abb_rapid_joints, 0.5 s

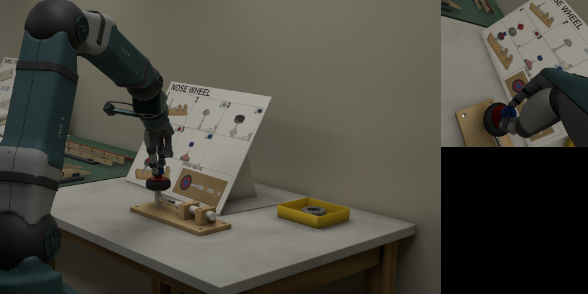R joints -34 14 101 28 0, 522 331 956, 0 0 -100, 83 56 0, 10, tips 15 28 125, 16 63 126, 7 44 72. Torso joints 477. Base. Camera -364 -1057 1314, 60 78 -18, 80 -61 2
MoveAbsJ [-34.1,13.9,101.2,27.9,-0.3], vmax, fine, tool0;
g_MoveTo 10.5;
Set_thumb [15.1,28.0,125.2];
Set_index [16.3,62.7,126.0];
Set_middle [6.8,44.3,72.0];
Set_torso [476.5];
Set_base [0.0,0.0,0.0];

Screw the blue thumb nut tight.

MoveAbsJ [-34.1,13.9,101.2,28.0,-0.2], vmax, fine, tool0;
g_MoveTo 17.9;
Set_thumb [9.4,23.3,124.5];
Set_index [21.1,67.7,126.0];
Set_middle [6.8,44.2,71.2];
